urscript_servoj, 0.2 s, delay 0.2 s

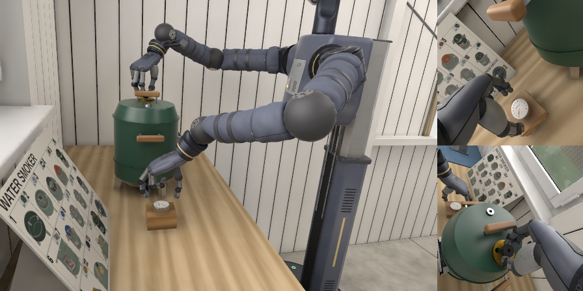R joints 83 29 -70 85 83 -69 0, 610 -51 1075, 0 -1 -100, 59 81 -1, 19, tips 14 30 124, 24 65 125, 6 65 125, -10 40 61, -20 39 55. L joints 67 58 -94 111 33 -53 70, 527 236 843, 0 -1 -100, -100 7 0, 66, tips 15 -6 125, 23 -87 125, 6 -87 125, -10 -40 66, -22 -40 59. Torso joints 716. Base. Camera 474 1062 1251, -11 -95 -30, -99 9 8
servoj([1.4555, 0.5106, -1.2273, 1.4752, 1.4401, -1.2067, -0.0083]) # right
rq_move(203) # right
set_thumb([0.014, 0.030, 0.124]) # right
set_index([0.024, 0.065, 0.125]) # right
set_middle([0.006, 0.065, 0.125]) # right
set_ring([-0.010, 0.040, 0.061]) # right
set_little([-0.020, 0.039, 0.055]) # right
servoj([1.1637, 1.0115, -1.6466, 1.9291, 0.5760, -0.9251, 1.2153]) # left
rq_move(81) # left
set_thumb([0.015, -0.006, 0.125]) # left
set_index([0.023, -0.087, 0.125]) # left
set_middle([0.006, -0.087, 0.125]) # left
set_ring([-0.010, -0.040, 0.066]) # left
set_little([-0.022, -0.040, 0.059]) # left
set_torso([0.716])
set_base([0.000, 0.000, 0.0000])

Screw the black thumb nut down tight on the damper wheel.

servoj([1.4809, 0.4274, -1.2858, 1.6305, 0.9409, -1.5051, 1.0409]) # right
rq_move(243) # right
set_thumb([0.017, 0.051, 0.117]) # right
set_index([0.022, 0.055, 0.123]) # right
set_middle([0.006, 0.055, 0.121]) # right
set_ring([-0.010, 0.041, 0.058]) # right
set_little([-0.021, 0.040, 0.052]) # right
servoj([1.1638, 1.0112, -1.6469, 1.9280, 0.5763, -0.9247, 1.2148]) # left
set_base([0.000, 0.000, -0.0003])
